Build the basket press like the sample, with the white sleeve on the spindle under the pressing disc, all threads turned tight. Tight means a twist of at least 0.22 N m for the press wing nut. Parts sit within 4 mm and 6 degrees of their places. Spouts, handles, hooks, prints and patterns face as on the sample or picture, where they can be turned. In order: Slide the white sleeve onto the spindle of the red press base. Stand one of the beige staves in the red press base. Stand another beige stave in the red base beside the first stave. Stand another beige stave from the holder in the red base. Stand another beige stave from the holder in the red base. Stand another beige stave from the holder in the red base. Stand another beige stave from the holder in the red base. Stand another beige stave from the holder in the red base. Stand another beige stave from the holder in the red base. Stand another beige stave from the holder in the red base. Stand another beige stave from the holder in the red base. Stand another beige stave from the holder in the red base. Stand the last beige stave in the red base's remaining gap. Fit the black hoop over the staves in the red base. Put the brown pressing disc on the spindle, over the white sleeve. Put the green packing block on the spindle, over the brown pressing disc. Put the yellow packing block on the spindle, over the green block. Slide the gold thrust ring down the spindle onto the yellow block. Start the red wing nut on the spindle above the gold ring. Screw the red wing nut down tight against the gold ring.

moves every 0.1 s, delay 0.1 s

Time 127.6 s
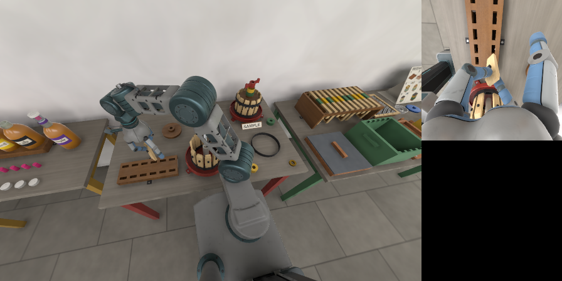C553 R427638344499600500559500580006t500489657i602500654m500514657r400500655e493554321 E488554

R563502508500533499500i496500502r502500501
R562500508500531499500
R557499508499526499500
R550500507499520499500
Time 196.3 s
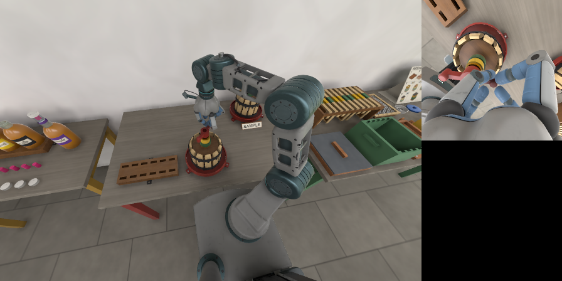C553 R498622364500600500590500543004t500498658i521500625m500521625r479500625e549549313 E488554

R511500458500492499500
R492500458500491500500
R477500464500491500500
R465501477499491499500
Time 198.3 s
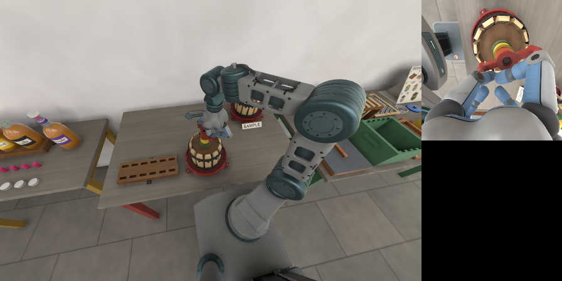C553 R500622345500600501553499585000t500502657i521500625m500521625r479500625e556546302 E488554

R457501500499495500500
R461501518500496500500t500498501
R470501532500496500500t500498501
R487500540500497501500
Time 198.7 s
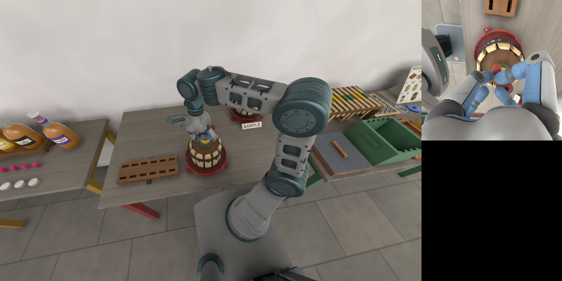C553 R486623345501600500548500588001t500501658i521500625m500521625r479500625e547548308 E488554

R503501543500497501500
R522501536
R533501526501498500500
R534500513t500501499
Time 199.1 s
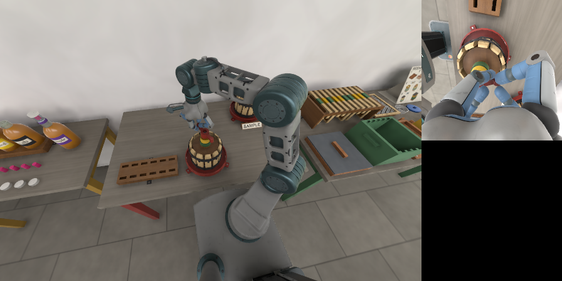C553 R488623363500600499544500590004t500498659i521500625m500521625r479500625e543550317 E488554

R527500503
R519500497t500502499
R515500495500500500500
R512500494
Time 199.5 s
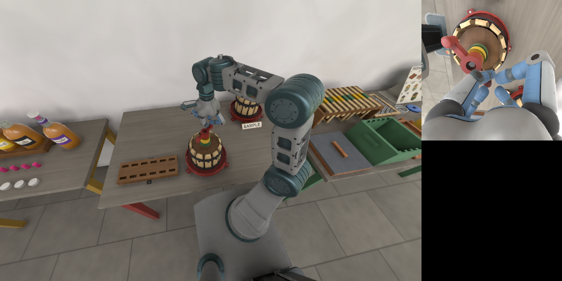C553 R498623365500600500543500590003t500499658i521500625m500521625r479500625e549549313 E488554

R510500494t500501499
hold
hold
R505501497
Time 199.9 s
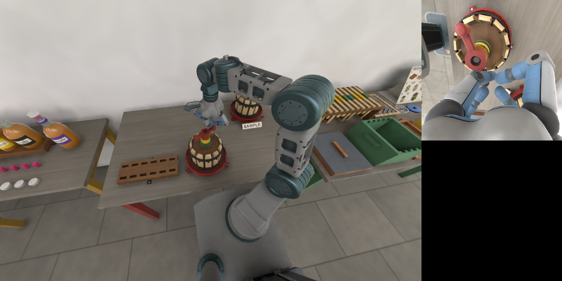C553 R500623363500600501543500590000t500502656i521500625m500521625r479500625e551548312 E488554

hold
R504500498t500498501
R498499503
R492496507t500497502
R491487507
R495478504t500500501
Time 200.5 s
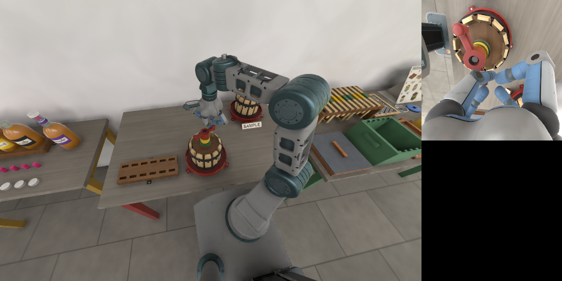C553 R498622365500600500543500590002t500500658i521500625m500521625r479500625e548549314 E488554

R499469501
R501464500
R499465501e498502502
R500471501
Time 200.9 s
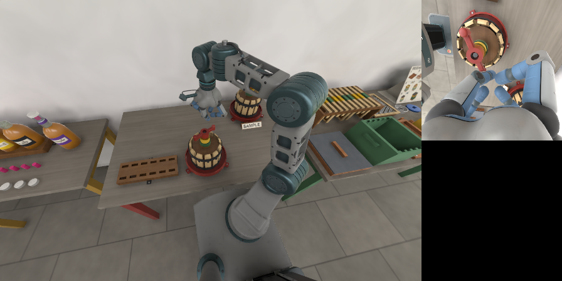C553 R498610366500600500543500590002t500500658i521500625m500521625r479500625e548548314 E488554

R500481500
R500489500
R500495500
hold
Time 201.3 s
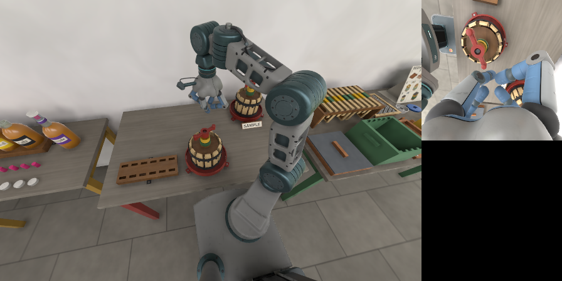C553 R498600366500600500543500590002t500500658i521500625m500521625r479500625e547548315 E488554

hold
hold
Rt500495502i502500504m500502504r498500504
Rt500472508i515500520m500515520r485500520
Rt500443509i542500534m500542534r457500534
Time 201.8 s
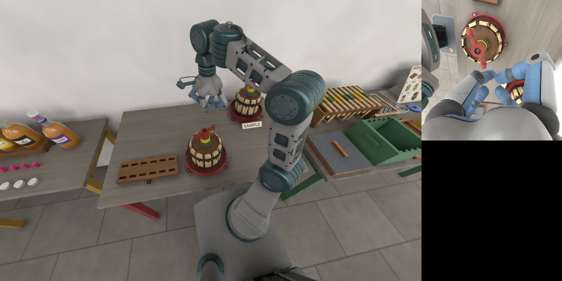C553 R498600366500600500543500590013t500492661i524500630m500524630r476500631e547548315 E488554

Rt500425501i560500529m500560529r440500529
Rt500436493i554500515m500554515r446500515
Rt500463491i534500502
Rt500482493i520500497m500520497r481500497
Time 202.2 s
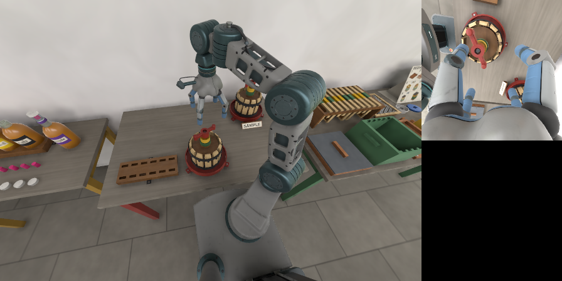C553 R498600366500600500543500590151t500414661i583500660m500583660r417500660e547548315 E488554

Rm500510498r490500498
hold
hold
hold
